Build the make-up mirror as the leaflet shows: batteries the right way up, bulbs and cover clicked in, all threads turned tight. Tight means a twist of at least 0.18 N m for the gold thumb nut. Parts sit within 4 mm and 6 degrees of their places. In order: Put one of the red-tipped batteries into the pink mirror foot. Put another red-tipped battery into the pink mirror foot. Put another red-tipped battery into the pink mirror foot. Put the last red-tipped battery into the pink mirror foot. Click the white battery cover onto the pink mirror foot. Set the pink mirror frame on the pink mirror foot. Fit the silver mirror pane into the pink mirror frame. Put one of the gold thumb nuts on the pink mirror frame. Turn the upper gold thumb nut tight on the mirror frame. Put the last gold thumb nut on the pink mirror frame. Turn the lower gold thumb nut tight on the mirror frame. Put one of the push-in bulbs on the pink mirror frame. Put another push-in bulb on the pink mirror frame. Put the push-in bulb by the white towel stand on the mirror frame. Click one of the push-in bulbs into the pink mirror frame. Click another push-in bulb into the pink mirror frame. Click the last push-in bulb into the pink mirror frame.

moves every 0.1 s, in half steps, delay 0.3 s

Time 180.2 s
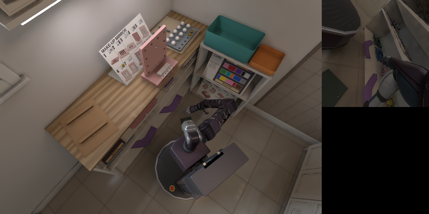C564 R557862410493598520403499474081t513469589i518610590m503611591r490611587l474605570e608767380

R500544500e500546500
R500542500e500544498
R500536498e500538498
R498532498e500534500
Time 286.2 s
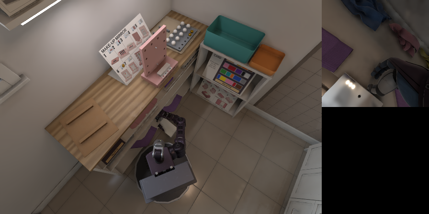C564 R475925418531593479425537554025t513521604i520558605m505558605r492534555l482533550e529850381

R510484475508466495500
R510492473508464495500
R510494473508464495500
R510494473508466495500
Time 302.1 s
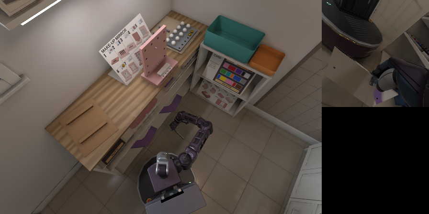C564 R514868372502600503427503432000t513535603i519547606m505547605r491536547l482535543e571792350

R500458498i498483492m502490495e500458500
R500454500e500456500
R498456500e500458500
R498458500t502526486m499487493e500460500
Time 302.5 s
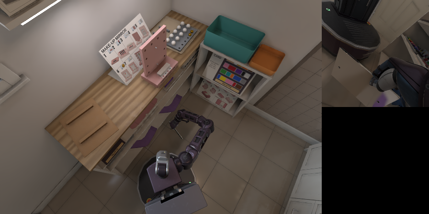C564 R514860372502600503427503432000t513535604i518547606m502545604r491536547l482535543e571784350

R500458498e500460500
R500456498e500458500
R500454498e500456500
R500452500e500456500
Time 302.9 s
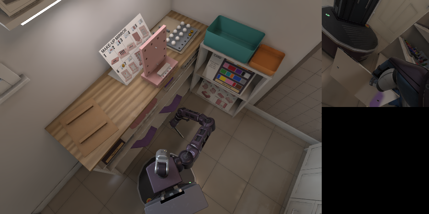C564 R514851372502600503427503432000t513534604i518547605m505546604r491536547l482535543e571775350

R500456500e500458500
R498456500e500458500
R498458498e500458500
R498456498t501526486m500489494e500458500
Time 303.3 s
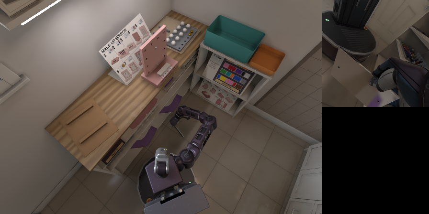C564 R514841372502600503427503432000t513534604i518547605m505545604r491536547l482535543e571765350

R500456500e500458500
R500456500m499487493e500458500
R500458498m496485491e500458500
R498456498m498487492e500458500
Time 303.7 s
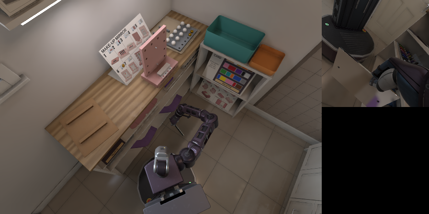C564 R514833372502600503427503432000t513534604i518546605m507545604r491536547l482535543e571757350

R498456498m501490495e500458500
R500456500m499488493e500458500
R500454500m498487492e500456500
R500454498e500456500
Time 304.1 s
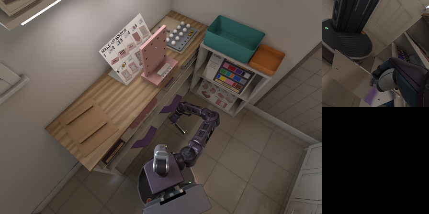C564 R514824372502600503427503432000t511534604i518546605m506546604r491536547l482535543e571748350

R498454498e500456500
R498456498i498486493m497484491e500458500
R498462500e498462500
R500468500t504527485i498490495m497485491e496464502
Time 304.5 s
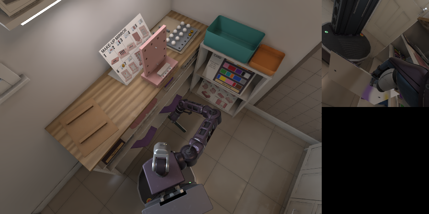C564 R514814372502600503427503432000t511534604i518544605m508546604r491536547l482535543e571738350

R500476498t506528485i496498499m500487493e498472502
R498482498e500482500
R498488500t507528485i497494497m500488493e500492500
Rt506527486i496487494m503492496
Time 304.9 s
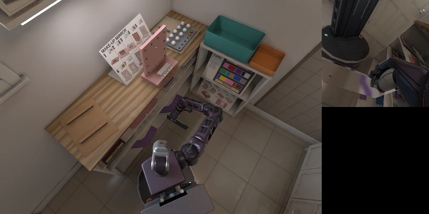C564 R514807372502600503427503432000t509533604i522542604m505546604r491536547l482535543e570731350

Ri496485493m504494497
Rt505526486m503492496
R500496498t505525487m500486492
Rt506524487i496488494m499483490
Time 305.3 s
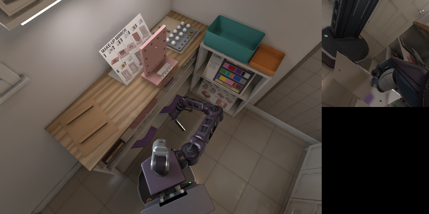C564 R514806372502600503427503432000t511535603i521546605m504547605r491536547l482535543e570730350

hold
R498492498t508525487i496489495m500484492
R498484498e500486500
R500478500e500478500
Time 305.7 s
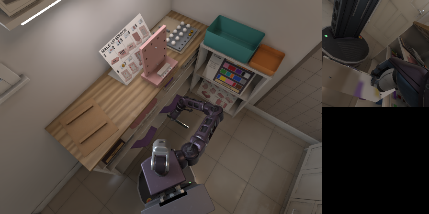C564 R514806372502600503427503432000t509535603i521545605m504548605r491536547l482535543e570730350

R500472500i496486494e498472502
R498468498e500468500
R498460498i498484492m500487492e500460500
R498454498i500480489m500489493e500458500
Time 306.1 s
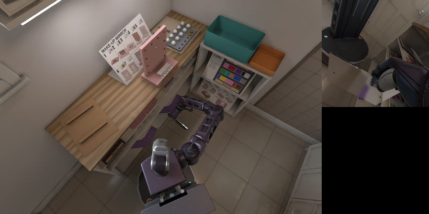C564 R514803372502600503427503432000t511534603i520546605m504546605r491536547l482535543e570726350

R498448498t502526486i500479489m500492496e502454498
R500444498i498483491m501494497e504452498
R500448500t501528485i497487494e502454498
R500454498m501491495e500458500
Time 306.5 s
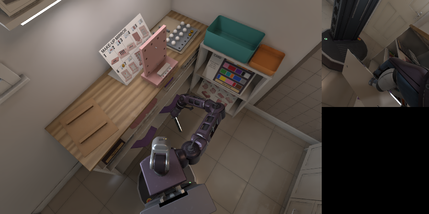C564 R514794372502600503427503432000t515533604i519546605m504543603r491536547l482535543e570717350

R500454498m499487493e500456500
R498454498i496490495m498485491e500456500
R498454498e500456500
R498456498e500456500
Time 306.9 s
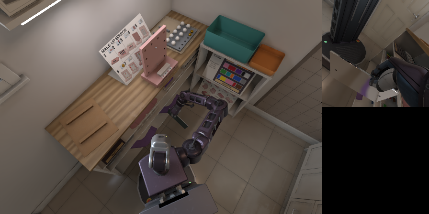C564 R514783372502600503427503432000t513533604i522544605m506546605r491536547l482535543e571707350

R500454500i496489495m499487493e500456500
R500452500e500454500
R500452498t502527486i496487495m500488494e500454500
R498452498i497486494m502492496e500454500
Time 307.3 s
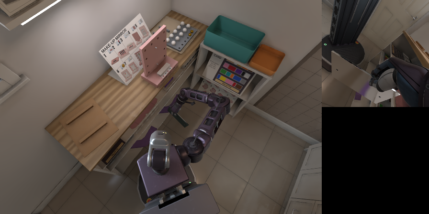C564 R514774372502600503427503432000t513533604i521545605m505545604r491536547l482535543e571698350

R498450498i497484492m502494497e502454498
R498452498e500454500
R500454498i496488494m500488493e500454500
R498452500i496490495m500486492e500454500
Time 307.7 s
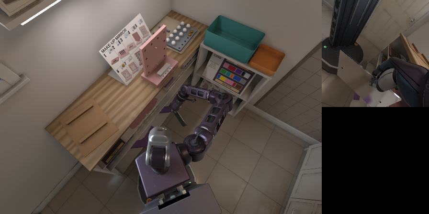C564 R514764372502600503427503432000t513534604i520546605m504545604r491536547l482535543e571688350

R498454498e500456500
R498454498i496488494m499486492e500456500
R500450498m496483490e502454500
R500460498e500460500
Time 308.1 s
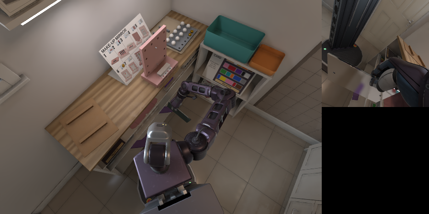C564 R514754372502600503427503432000t512534604i521545605m507546604r491536547l482535543e571678350

R498460498i498485493m498486492e500460500
R498458500i498484492m499489494e500460500
R498458498i499482491m500491495e500462500
R500456498e502460498
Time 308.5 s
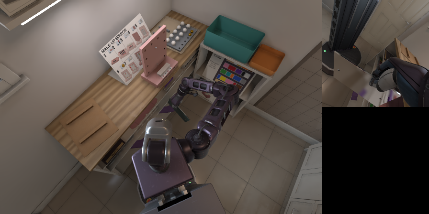C564 R514745372502600503427503432000t513533604i518546605m505544604r491536547l482535543e571669350

R500458498i497486493m498487492e500460500
R498458498t501527486i498485493m499488493e500458500
R498456498m500490495e500458500
R498456498i499482491m501491495e500458500
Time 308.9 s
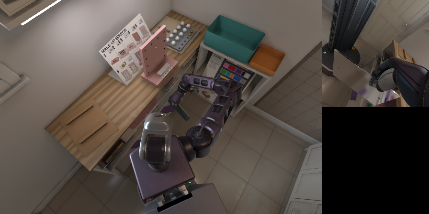C564 R514736372502600503427503432000t513533604i518545605m505545604r491536547l482535543e571660350

R498456498i501480489m500491495e500458500
R498454498i500481490m499489494e500456500
R498454498i498486493m498487493e500456500
R498454498i498489495m500488494e500456500
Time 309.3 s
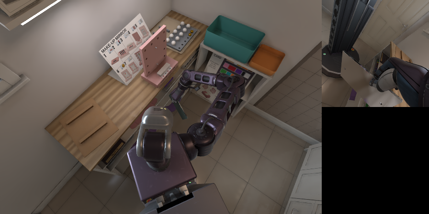C564 R514728372502600503427503432000t513533604i517546605m506545604r491536547l482535543e571651350

R500454498i497491496m499487492e502456498
R500454498t503528485i497495498m497484490e502458498
R498456498i497493497e500456500
R498462498t504527486i497491496m499486492e498458502
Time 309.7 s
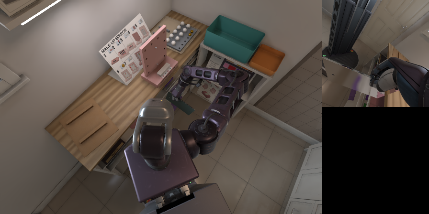C564 R514718372502600503427503432000t511533604i522543604m507546605r491536547l482535543e571642350

R498468498e498464502
R498476498i497489495m500488494e498474500
R498482498m502490495e500484498
R498488498m503492496e500490500
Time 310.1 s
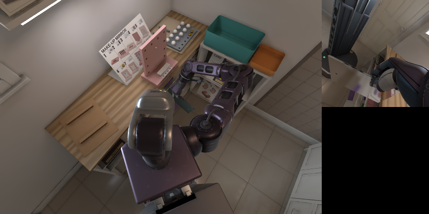C564 R514710372502600503427503432000t511533604i521545605m503546604r491536547l482535543e570633350

hold
Ri496490495m499485491
Rm498483490
hold
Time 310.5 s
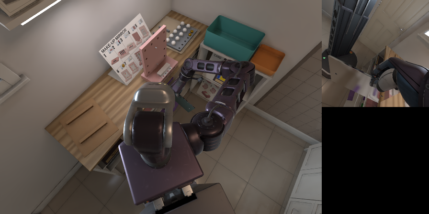C564 R514707372502600503427503432000t511534604i522544605m506547605r491536547l482535543e570631350

Rt505526486i496488495m500486492
B500502502
Ri497487494m500487493 B499508508
Ri497484492m502492496 B498517518
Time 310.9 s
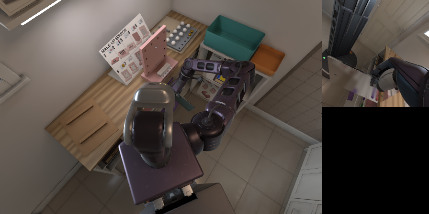C564 R514707372502600503427503432000t511534604i520545605m505546605r491536547l482535543e570631350

R494496496500500498500i496485492m501490494 B497527529
Rt503526486i496489494m498484490 B496536538
Ri495492496m499484490 B495545547
R496498496t505527486i495495498m498483490 B494552554
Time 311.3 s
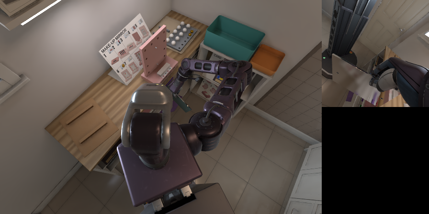C564 R503707370502600503430503428000t512534604i523544604m505547605r491536547l482535543e559631350

Rt506527486i496491496m500486492 B493557560
Ri496487494m500488494 B491562565
B490565568
Rm501490495 B490568572
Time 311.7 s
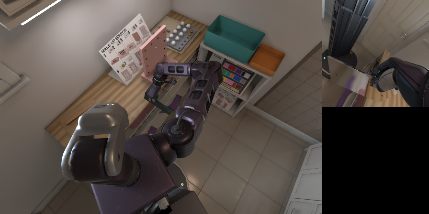C564 R471707361502600503441504420000t512534604i521546605m504545604r491536547l482535543e524631349

Ri496485493 B490568573
B490567572
B491566569
B492561564
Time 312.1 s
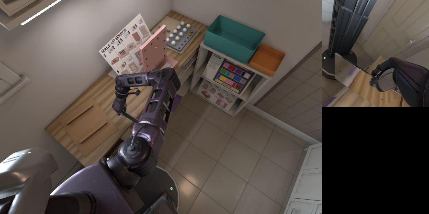C564 R425707339502600503459504409000t512534604i520546605m503545604r491536547l482535543e480631337

B492555559
Rt504526486i497484492m501489494 B493550553
B495542544
Rm500488493 B496535537
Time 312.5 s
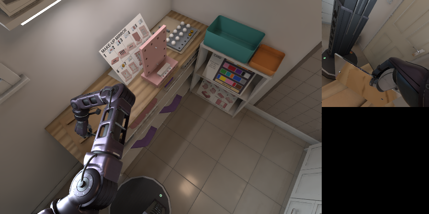C564 R386707308501600504478504402000t512534604i519546605m503546604r491536547l482535543e441631319

Ri496487494m497485491 B497525527
Ri496488494m499486492 B499516516
Rm502490495 B500506506
Rt505527486i496487494m500488494
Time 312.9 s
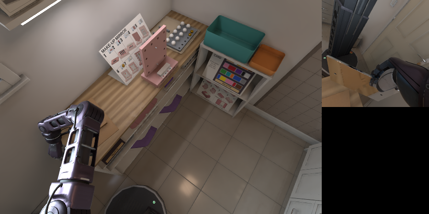C564 R365707285501600504491504400000t511533604i521544604m503546604r491536547l482535543e421631304

hold
Ri497486493m499486492
Ri499483491
Ri500481490m500489494
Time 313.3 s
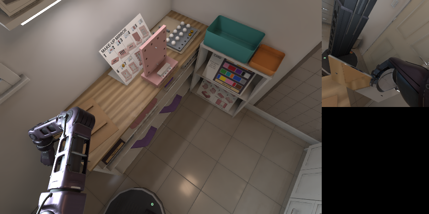C564 R363707282500600504493504400000t512534604i518545605m506546604r491536547l482535543e419631303

Rt503527486m501494497
Rt502528485i498484492m502496498
Ri497486493
Rt502527486i498485493m501491495
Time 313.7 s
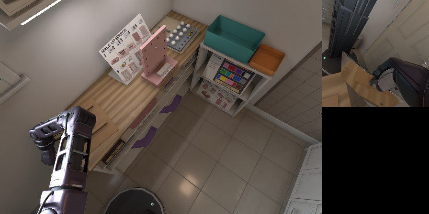C564 R363707281500600504493504400000t514533604i519545605m501543603r491536547l482535543e419631303

Ri499483491m501489493
R504496504502504498500i499481491m501489494
R508494519504512496500
R513490531506520495500t501527486i498486493m497486492
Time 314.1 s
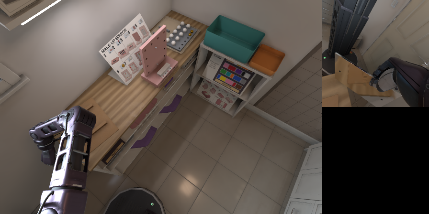C564 R363707282500600504493504400000t512534604i515546605m503545604r491536547l482535543e419631303

R517488538509524493500i497490495
R517490538509526493500t503527486i498488494
R517490540509526493500t504527486i499484492
R515492539509526493500i498488494
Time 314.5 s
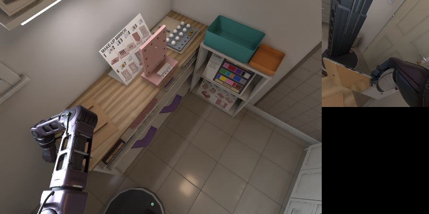C564 R365706287504600507483507402000t511533604i517544605m506545604r491536547l482535543e423629304

R515494539509526491500
R517498540509526491500i497491496m498485491
R517502540509524493500t504528485i496494497
R517506540509524493500
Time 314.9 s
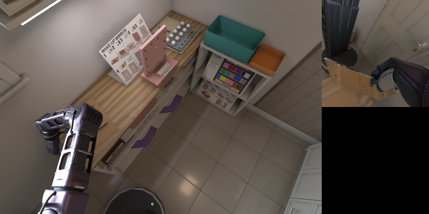C564 R369704296511599511465515408000t511533604i522543604m506545604r491536547l482535543e427628304

R517508538509526493500i496490495m500489494
R517512540509526493500t504527486i496487494
R515516539509524493500e500498500
R515516537509524493500i498484492m501490495e494500502
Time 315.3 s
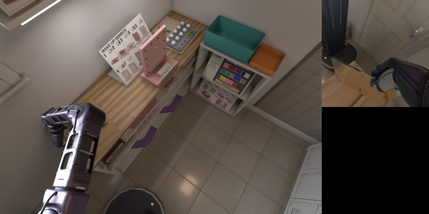C564 R372705305519597514449522417000t512533604i520545605m504545604r491536547l482535543e430627304

R513516537509524493500i499482491e496502500
R513514535507522493500
R512510527506518495500i497487494m499487493
R507506515504510496500i497489495m499486492
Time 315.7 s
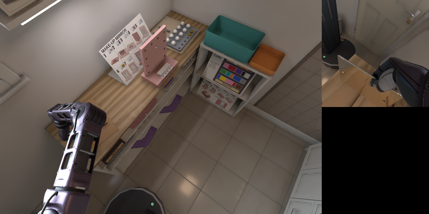C564 R376709314527595515436530429000t512533604i518545605m504545604r491536547l482535543e429627304

R504502504502504498500i498487493m498486491
Rt505527486i499483491m499487492
Ri498486493m500489494
Ri497488494m499488493
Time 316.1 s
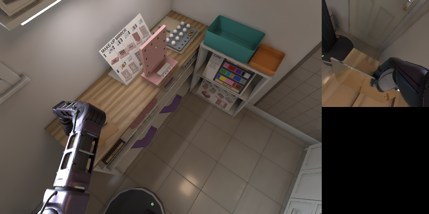C564 R378712319533593515430534437000t511533604i518545605m504545604r491536547l482535543e429628304

hold
Ri499484492m498486492
R500496496i500482491m499488493
Rm499490494
